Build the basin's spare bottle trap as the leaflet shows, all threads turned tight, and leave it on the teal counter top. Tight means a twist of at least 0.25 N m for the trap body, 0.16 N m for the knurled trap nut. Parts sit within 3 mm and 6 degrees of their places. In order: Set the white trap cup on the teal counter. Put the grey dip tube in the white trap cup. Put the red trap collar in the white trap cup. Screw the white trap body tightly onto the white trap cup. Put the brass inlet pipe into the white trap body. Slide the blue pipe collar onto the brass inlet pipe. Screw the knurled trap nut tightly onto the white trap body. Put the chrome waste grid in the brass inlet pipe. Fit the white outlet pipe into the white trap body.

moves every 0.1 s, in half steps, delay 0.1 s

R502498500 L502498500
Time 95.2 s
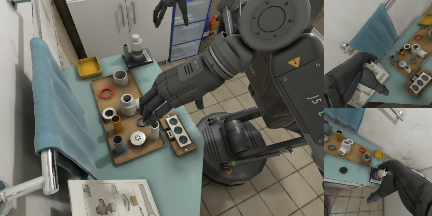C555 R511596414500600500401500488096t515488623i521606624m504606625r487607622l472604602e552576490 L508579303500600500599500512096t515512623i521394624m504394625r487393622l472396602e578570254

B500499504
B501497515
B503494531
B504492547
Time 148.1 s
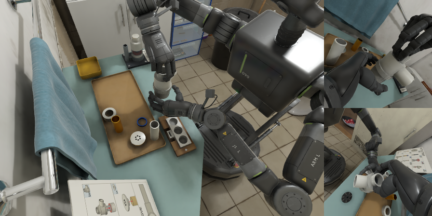C555 R503610361502600500552499414033t510523623i525569625m506571625r490543556l478541551e497584453 L504633360460519590591500541083t515502624i521405625m504404625r488403622l472403606e595642268

L502498500
hold
hold
hold
hold
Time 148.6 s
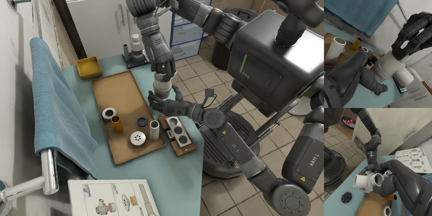C555 R503610361502600500552499414033t510523623i525569625m506571625r490543556l478541551e497584453 L504634360460519590591500541083t515502624i521405625m504404625r488403622l472403606e595642269

L502498498
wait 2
Lt500494500i500505500m500505500r500505500l501504502
Rt506538485
Lt500494500i500505500m500505500r500505500
Lt500494500i500505500m500505500r500505500l500503501
Lt500494500i500505500m500505500r500505500l500503501
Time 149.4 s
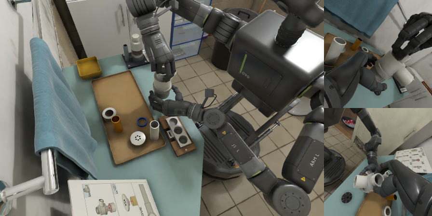C555 R503610361502600500552499414033t509523623i525569625m506571625r490543556l478541551e497584453 L504634360460519589591500541072t515497624i521410625m504409625r488408622l473407608e595642269

Lt500495500i500505500m500505500r500505500l500508501
Lt500495500i500505500m500505500r500505500l500507501
Lt500495500i500505500m500505500r500505500l500506500
Lt500495500i500505500m500505500r500505500l500505500
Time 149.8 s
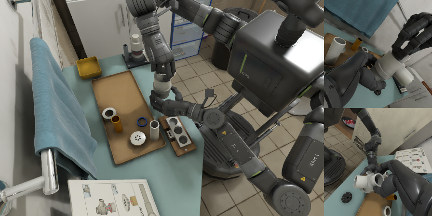C555 R503610361502600500552499414032t509523623i525569625m506571625r490543556l478541551e497584453 L504634360460519589591500541060t515490624i521416625m504415625r488414621l473415609e595642269

Lt499500500i500501500m499500500r500506500
Lt500484498i500507499m500503499
Lt502468494i500515498m500507498
Lt503458489i500522497m501512498
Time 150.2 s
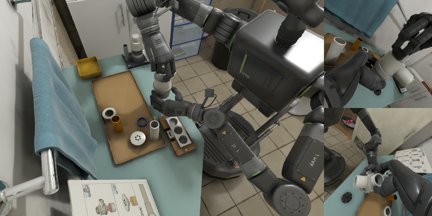C555 R503610361502600500552499414032t509523623i525569625m506571625r490543556l478541551e497584453 L504634360460519589591500541057t515489624i521418625m504417625r488421622l473419609e595642269

Lt504461489i499522496
R502496500500514502500 Lt504460488i499525495m500516497r500503500l500503500
R504496501500536500500 Li499526495
R504496501502564500500t510538486m499480492
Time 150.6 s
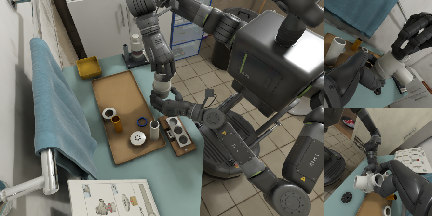C555 R503610361502600500549499413032t508523623i525569625m506571625r490543556l478541551e497584453 L504634360460519590591500541053t515485624i521417625m504416625r488422622l473420609e595642269

R504498501502588500500
R504498499500604502500e525478534
R504498499500610502500
R504496499500602500500
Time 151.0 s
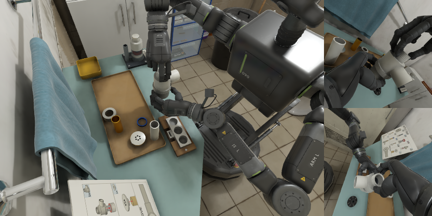C555 R503610361502600500499500400032t509523623i525569625m505571625r490543556l478541551e501582460 L504634360460520590591500541053t515485624i521418625m504417625r488424622l473422609e595642269

R502496498500586500500
R502498498500568500500e503462478
R502498498500554502500 L502498498
R504496499500546500500
